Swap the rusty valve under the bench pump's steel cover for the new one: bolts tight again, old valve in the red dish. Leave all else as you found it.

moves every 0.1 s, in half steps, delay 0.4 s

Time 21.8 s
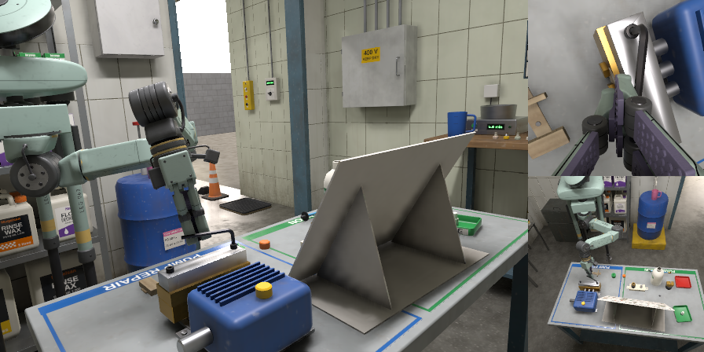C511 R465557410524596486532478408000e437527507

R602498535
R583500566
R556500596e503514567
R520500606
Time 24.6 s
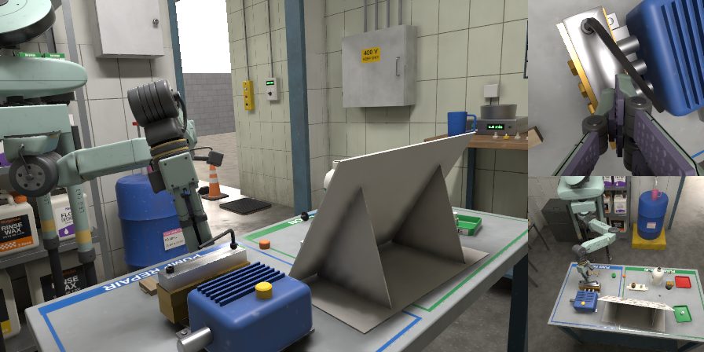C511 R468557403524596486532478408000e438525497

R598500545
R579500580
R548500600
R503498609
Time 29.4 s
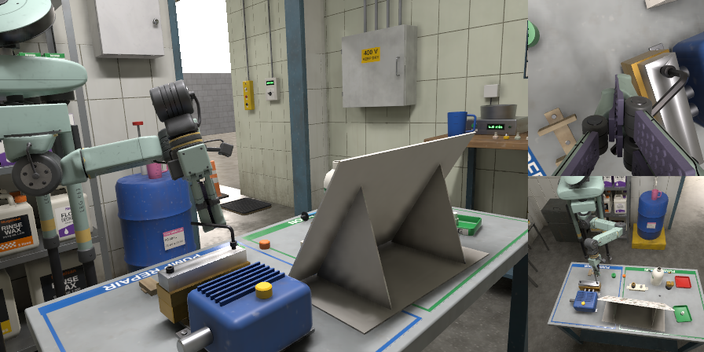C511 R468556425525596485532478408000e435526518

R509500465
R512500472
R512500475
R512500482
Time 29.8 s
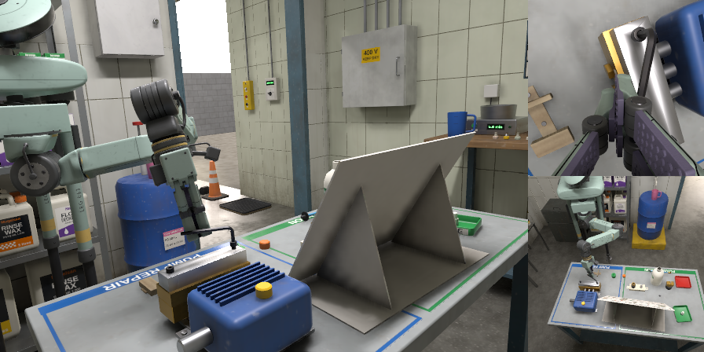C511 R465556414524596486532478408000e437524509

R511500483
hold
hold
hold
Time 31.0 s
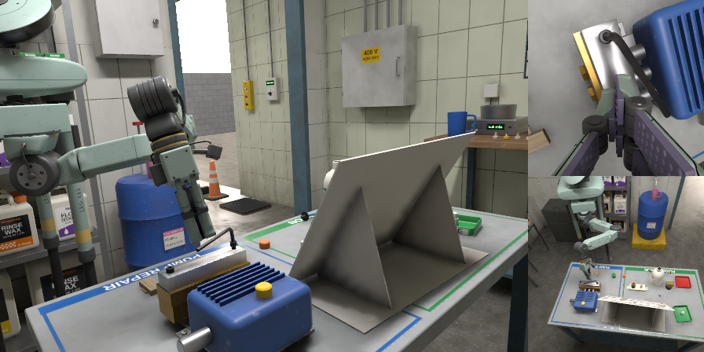C511 R467554408529594484535473410000e437522503

R505500496449470465500
R503498495449474468500
R502500497461482476500
R502498497472488484500
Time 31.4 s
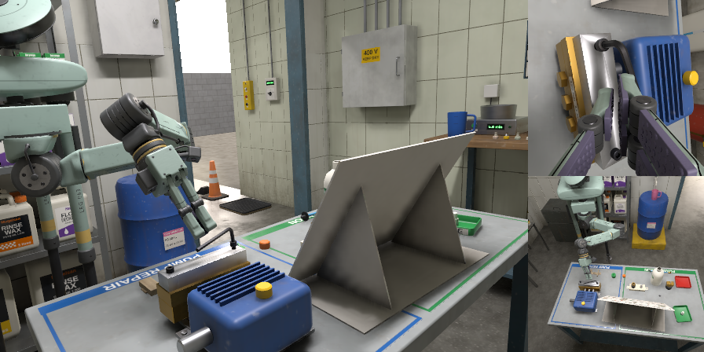C511 R467552408556577470543441431007e436526513

R503498499486494493500
hold
hold
hold
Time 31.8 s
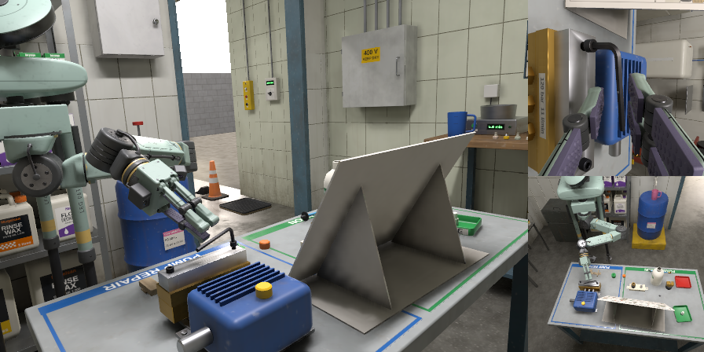C511 R468552407575553460538416460022e435536519

R504504498500500500494
R509506497
R517510492499500502500
R520512492496502502500
R516510491496502502500
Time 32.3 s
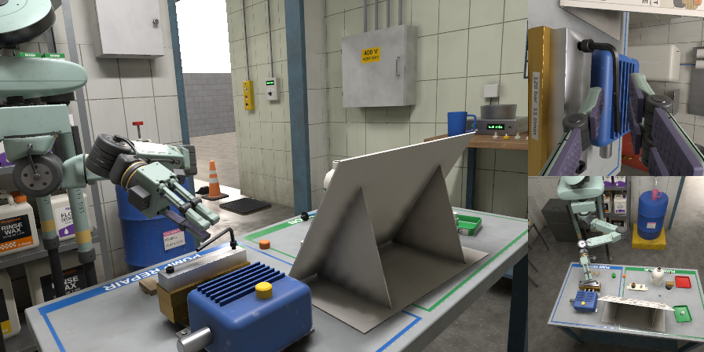C511 R468552407577550459537414465022e435539520

R513508495
hold
hold
hold
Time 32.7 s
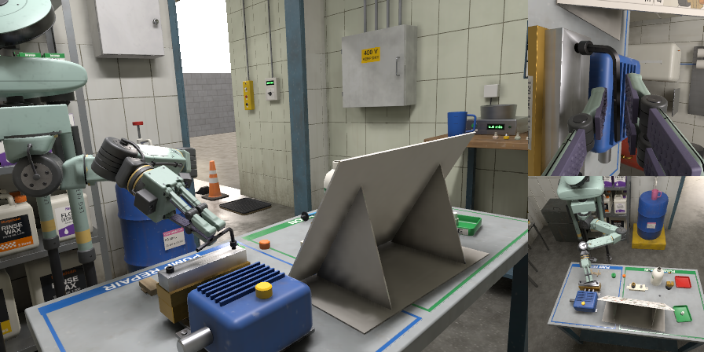C511 R472554406576550458538414466016e435541520

R500500500500500500484
R500500500
hold
hold
hold
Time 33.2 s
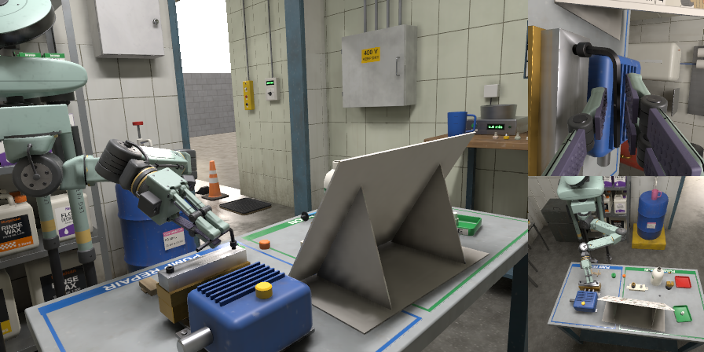C511 R473555405576550458538414466016e435542519

hold
hold
hold
R500498500497500501500
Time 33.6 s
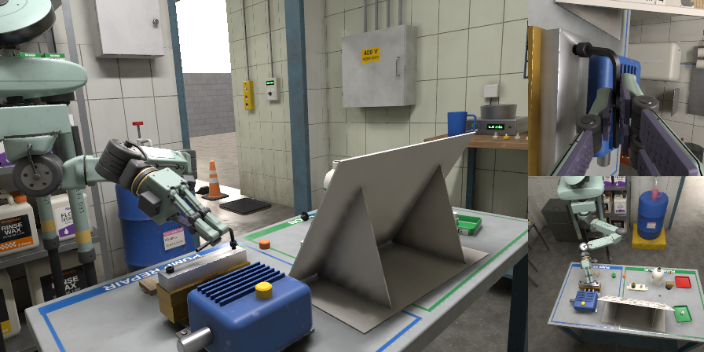C511 R473555405576550458538414466005e435542519

R501496503495500504500
R501492503491500506500
R502488504490500508500
R501484503491500506500
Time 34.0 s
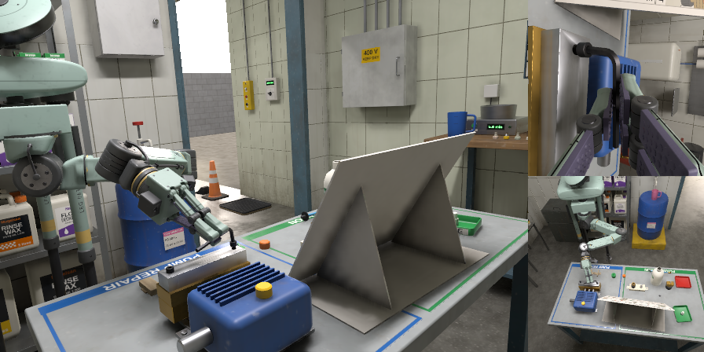C511 R473555405576550458538414466005e435542519

R501476503e499488509
R500474500
R500478500
R500486500
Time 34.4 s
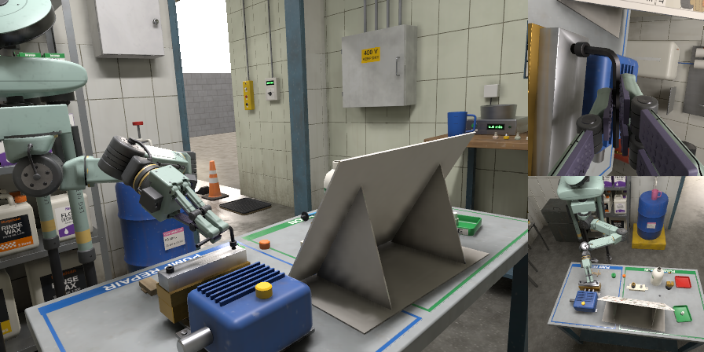C511 R473553405574550455541414471005e434543521

hold
hold
hold
R492500494503508502500
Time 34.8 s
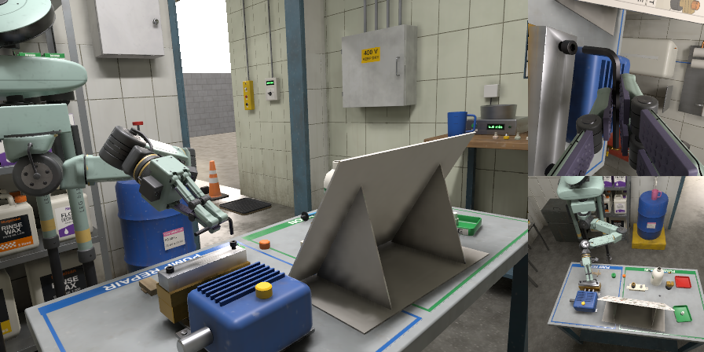C511 R473549406573550454542414473005e434541521

R479500488508518506500
R460500477512532511500
R444500469517546514500
R431498463517560514500
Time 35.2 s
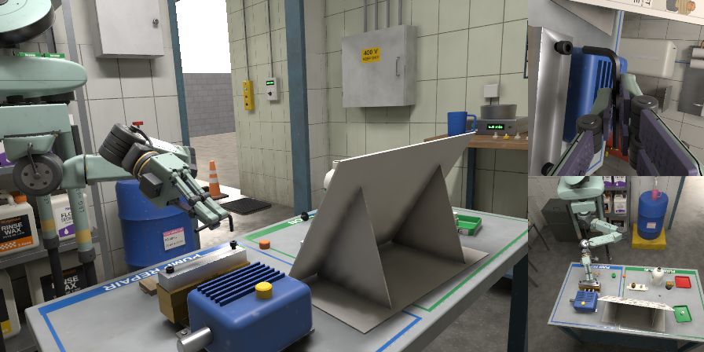C511 R473548406573550454542414473005e434541521

R428498461512566511500
R428500461506566509500
R433502464500562507500
R445508470497550505500
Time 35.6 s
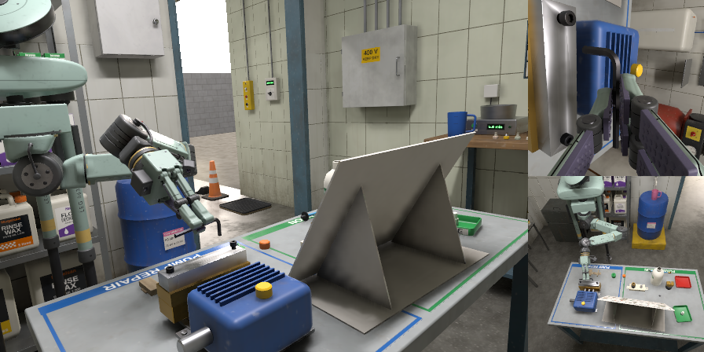C511 R467548402562557447541418460005e434539522

R465514481496534502500
R481516489497518501500
R492514497
hold
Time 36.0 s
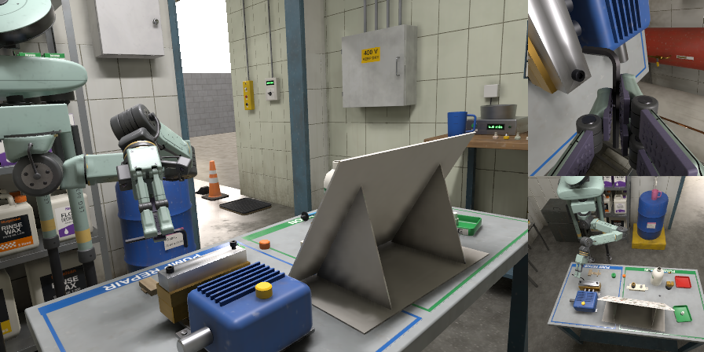C511 R453548395530565431524424439005e434541522

hold
hold
R502504501500502500500
R502510501500504500500
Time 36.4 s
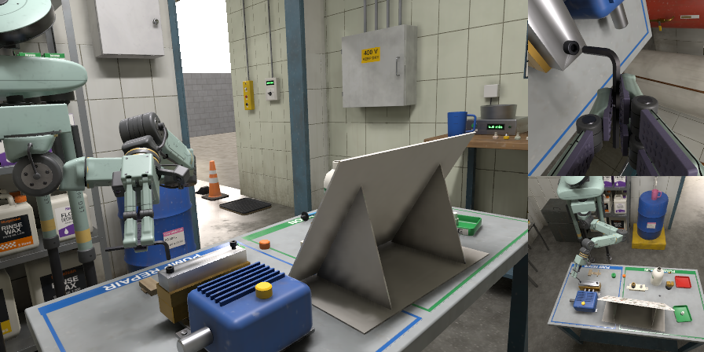C511 R446550391514564424512423437005e434546521

R502512504499506502500
R502512504
R501508503
R498508499500502500500
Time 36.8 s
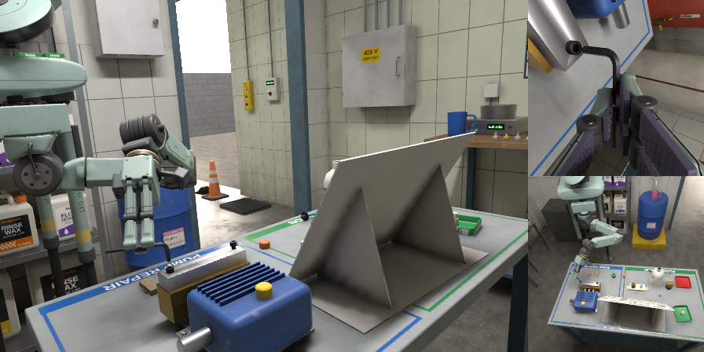C511 R446551391514564424511423437005e434546521

hold
R501504498
R501502498497500501500
R502504501491498499500
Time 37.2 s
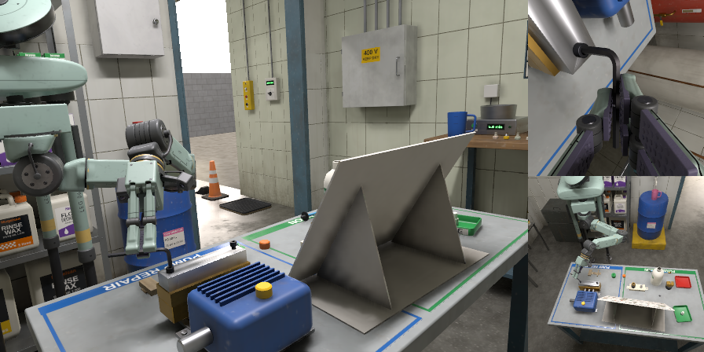C511 R446553392511564424510423437005e433549522

R501504503485496497500
R501504506481494496500
R501504503482494498500
R501504503487492498500
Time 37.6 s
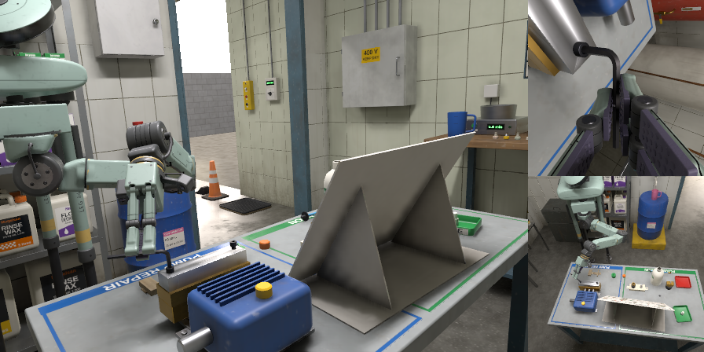C511 R446554392511563423510422438005e433549522

R500504500494492498500e496504507
R501502498498492499500
R500500500500494500500
hold
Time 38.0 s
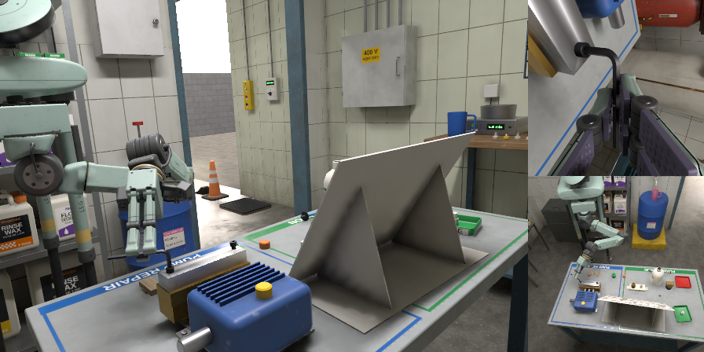C511 R446555392515552416511415449005e430558526

R502500501
hold
hold
R501502498503494499500
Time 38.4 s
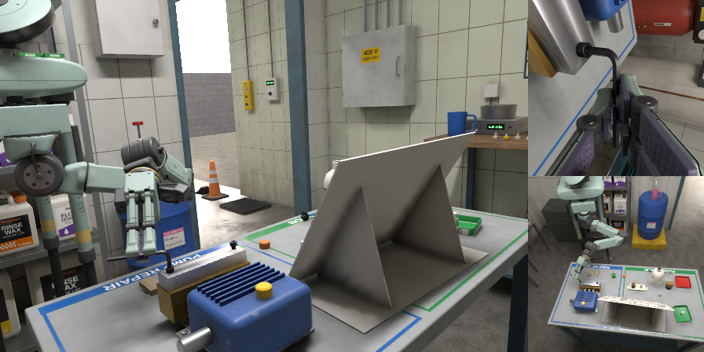C511 R446555392519551416513414451005e429558527

R501502496503486499500
R501502491504474501500
R503502488504466501500
R503502488502462501500
R503500488497462501500
